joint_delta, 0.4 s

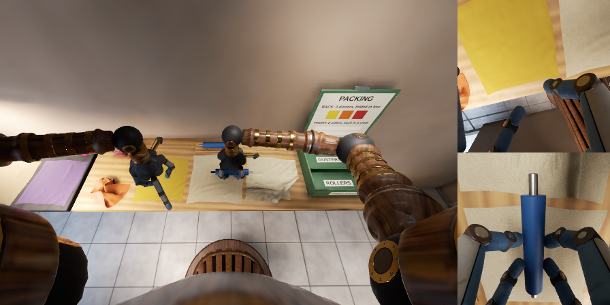R joints 32 62 -105 109 -121 87 127, 529 -11 69, -1 0 -100, -70 71 0, 46, tips 0 -34 176, 32 2 175, 2 32 175, -32 -2 176. L joints 72 89 -117 137 -112 73 9, 438 308 167, 0 0 -100, 50 -87 1, 49, tips 0 35 179, 146 0 158, 0 -34 179, -146 0 157. Torso joints 460. Base. Head 0 56. Camera 108 6 872, 56 0 -83, 0 -100 0

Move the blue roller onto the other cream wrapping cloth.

R505501499503500499498485t500510495i483495492m495485493r516506493 L495499501501499503506499t500499500i500500500m500500500r500500500 B500539500
